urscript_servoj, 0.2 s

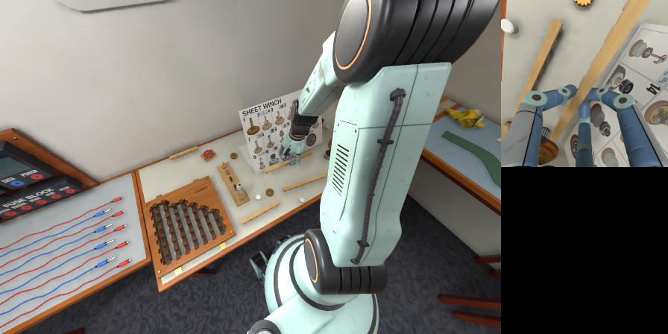R joints 28 18 124 7 31 -29, 333 -183 95, 0 0 -100, 100 -8 0, 16, tips 0 -21 147, 10 7 146, -13 8 147. Torso joints 276. Base. Camera 34 176 693, 48 -27 -83, -48 -88 0
servoj([0.4825, 0.3151, 2.1679, 0.1248, 0.5367, -0.5084])
rq_move(225)
set_thumb([0.000, -0.021, 0.147])
set_index([0.010, 0.007, 0.146])
set_middle([-0.013, 0.008, 0.147])
set_torso([0.276])
set_base([0.000, 0.000, 0.0000])

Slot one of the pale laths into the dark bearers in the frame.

servoj([0.3279, 0.2656, 2.1708, 0.0829, 0.5819, -0.3172])
rq_move(231)
set_thumb([0.000, -0.018, 0.146])
set_index([0.009, 0.005, 0.146])
set_middle([-0.013, 0.006, 0.146])
